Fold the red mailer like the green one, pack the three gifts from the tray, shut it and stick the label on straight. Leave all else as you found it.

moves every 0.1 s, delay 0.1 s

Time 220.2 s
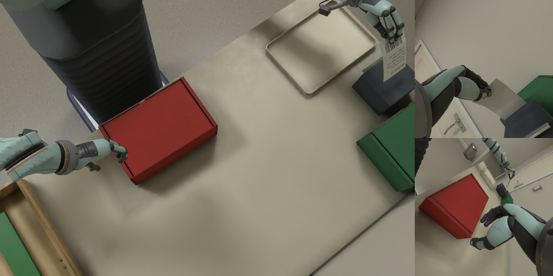C573 R451703294510598485589498546040t513513604i517566605m503565605e356672297 L613697366550553432469585543000t513463604i517455606m504454605e526698447

L449494488498501499500t503487494
L445496487498501499500
L444498486498502499500
L444499486498502499500
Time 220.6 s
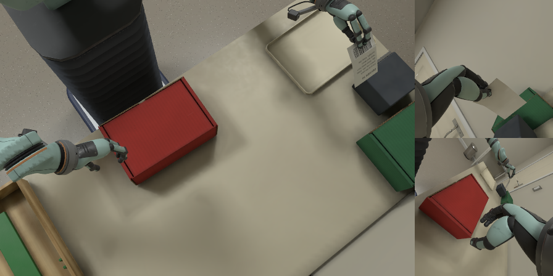C573 R450703294510598485589498546040t513513604i517566605m503565605e356672297 L591695361550551430471586541000t513463604i517455606m504454605e525694463

L445499487
L445499487499502500500
L445498487498502499500e494508500
L446498487
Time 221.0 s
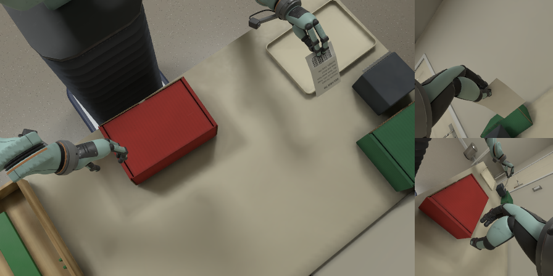C573 R451703294510598485589498546040t513513604i517566605m503565605e356672297 L566695356549549428472587540000t513463604i517455606m504454605e523692469

L446498487499501499500
L446497486499502499500e488518489
L446498486499502499500e487519486
L445498487498501499500e484522484
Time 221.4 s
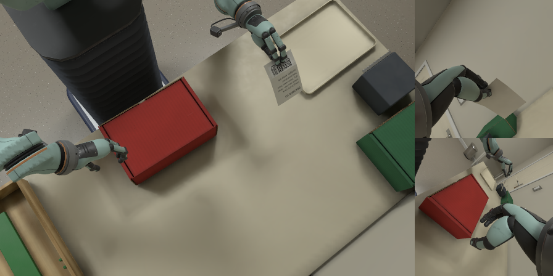C573 R451703294510598485589498546040t513513604i517566605m503565605e356672297 L542695350549547427474588539000t513463604i517455606m504454605e519699466

R499500501 L446498488498501499500e482524481
R499500500500501501500 L446498487e480523479
R499500500 L446499487499502499500e477523477
L446498487e474522477
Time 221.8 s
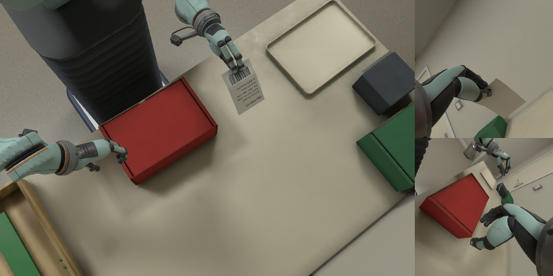C573 R450703294509599485589499546040t513513604i517566605m503565605e356672297 L518695344549545425475589537000t513463604i517455606m504454605e510710458

L447499487499502499500e473520476
L448498487498502499500e472517476
L453500486e473514476
L457502484e475511475
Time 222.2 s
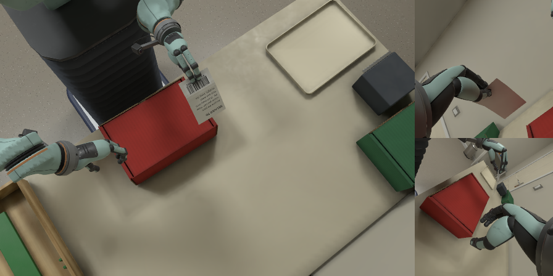C573 R450703294509599485589499546040t513513604i517566605m503565605e356672297 L495695339549542424477591536000t513463604i517455606m504454605e497719448

L461505481e476509474
L465507478e476507473
L467508477t502488495i499512495m500506497e478504474
L471507479499501500500
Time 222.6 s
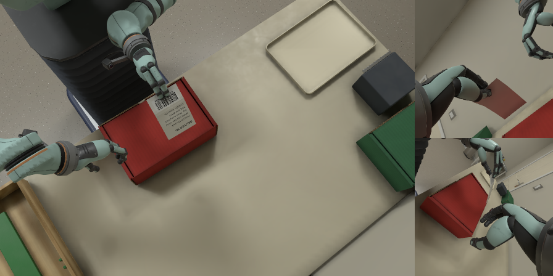C573 R450703294509599485589499546040t513513604i517566605m503565605e356672297 L478697330549542424477591536000t513463604i517455606m504454605e485723436

L483503488
hold
hold
L501499502
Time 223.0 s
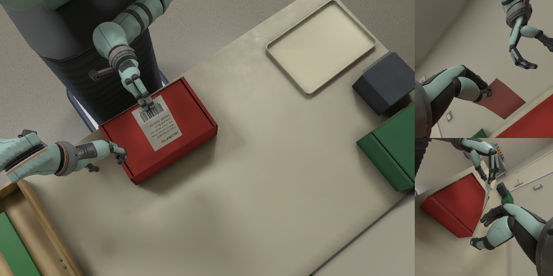C573 R450703293509599486589499546040t513513604i517566605m503565605e356671297 L471699325548541423478591535000t513463604i517455605m504455605e480723430

hold
hold
L501499502
L502499502
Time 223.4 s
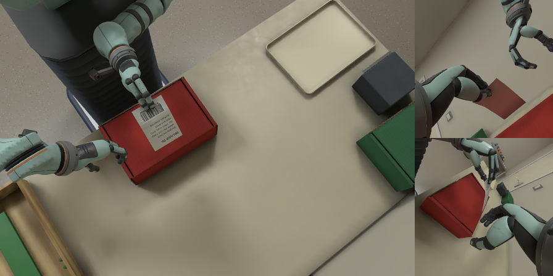C573 R450703293509599486589499546040t513513604i517566605m503565605e356671297 L471699325548542423478591535000t513463604i517455605m504455605e480723430

hold
hold
hold
L503504497501500500500
L505508493
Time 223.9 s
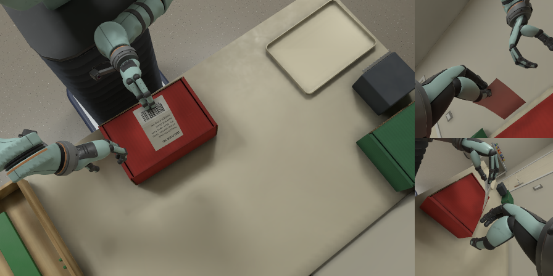C573 R450703294509599485589499546040t513513604i517566605m503565605e356671297 L472699325548542423478591535000t513463604i517455605m504455605e480723430

L501508498
L497507505499500500500
L495507509499500499500
R503499504 L495508509499500499500
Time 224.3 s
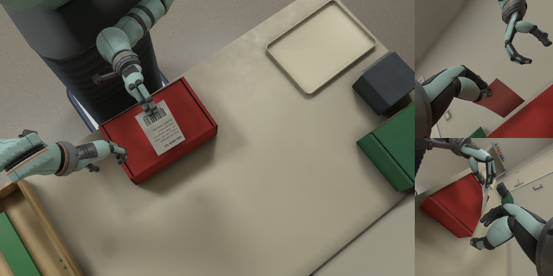C573 R450703293509599486589499546040t513513604i517566605m503565605e356671297 L472703324548542423478591535000t513463604i517455605m504455605e480723431

R517502512500498501500 L495510509498500499500
R533505520500497501500 L495512509497500499500
R540505523500497501500 L497513508497500498500
R541505524501497501500 L497513508497500498500
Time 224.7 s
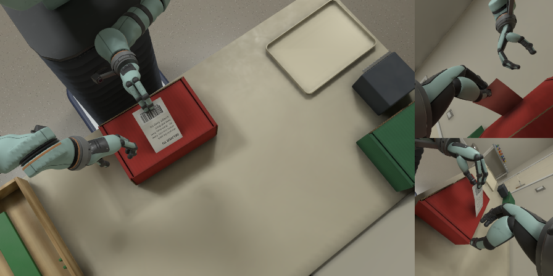C573 R457705298508599486588500548040t513513604i517566605m503565605e364673297 L470708327549539422479592533000t513463604i517455605m504455605e480724434

R540506525501496501500 L496514507497500498500
R538507524500496501500 L496514506497500498500
R529510519500497500500 L497513505498500498500
R519514513 L498511504498500499500
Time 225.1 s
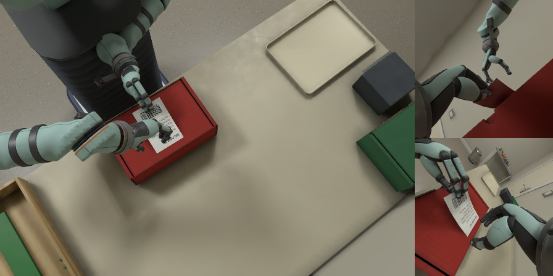C573 R475709307506599488585501553040t513513604i517566605m503565605e383676297 L469715330550533420482594528000t513463604i517455605m504455605e480724437

R509518507 L498506503
R501520503 L499501501
R499516501
R499509501500500500500
